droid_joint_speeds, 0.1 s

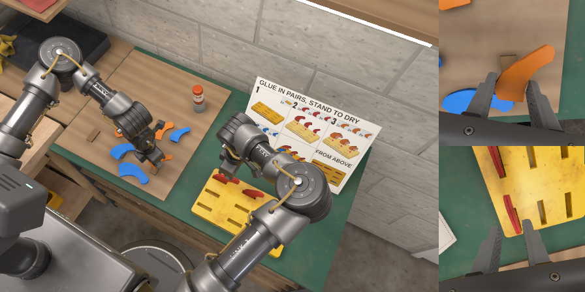R joints 108 22 -117 101 -66 16 78, 515 -171 142, -6 3 -100, -100 0 6, 28. L joints 100 12 -115 116 -65 -5 -2, 438 95 79, 6 -2 -100, -23 -97 1, 39. Torso joints 775. Base. Camera 160 -327 1116, 38 22 -90, 51 -86 1

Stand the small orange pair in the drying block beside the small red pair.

[-0.06, -0.11, 0.11, -0.54, -0.09, 0.63, 0.07, 0.75, 0.11, -0.09, 0.04, 0.17, 0.02, -0.54, -0.13, 0.68, 0.000, 0.000, 0.000, 0.00]
